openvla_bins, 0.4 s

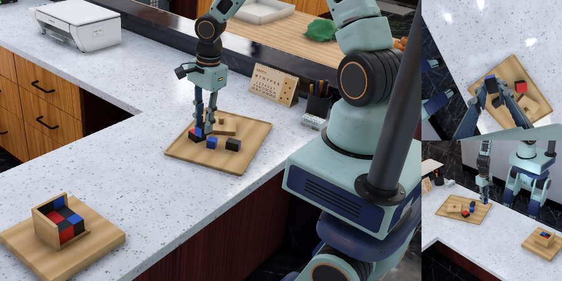R -20 -49 1344, -7 85 53, -71 -41 57, 27. Base. Camera 793, 7 -85 -52

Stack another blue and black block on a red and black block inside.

81 151 72 128 126 126 33 128 128 128
